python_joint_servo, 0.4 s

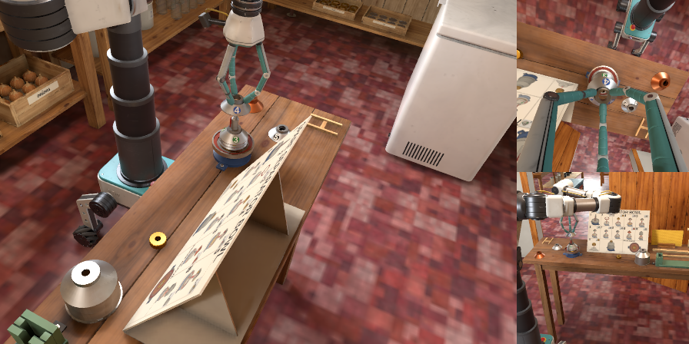R joints 75 57 -76 129 84 -96 -3, 464 -211 181, -1 0 -100, 29 96 0, 27, tips 0 -20 199, 18 11 199, -16 10 199. Torso joints 466. Base. Camera 751 -942 715, -20 69 -70, 92 38 11
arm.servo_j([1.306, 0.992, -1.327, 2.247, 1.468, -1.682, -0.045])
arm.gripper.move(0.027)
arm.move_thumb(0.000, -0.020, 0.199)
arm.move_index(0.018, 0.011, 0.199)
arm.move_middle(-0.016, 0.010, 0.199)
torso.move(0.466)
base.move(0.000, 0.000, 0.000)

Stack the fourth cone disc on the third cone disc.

arm.servo_j([1.286, 0.992, -1.343, 2.244, 1.438, -1.658, -0.048])
arm.gripper.move(0.013)
arm.move_thumb(0.000, -0.011, 0.196)
arm.move_index(0.004, 0.002, 0.194)
arm.move_middle(-0.004, 0.003, 0.195)
torso.move(0.467)
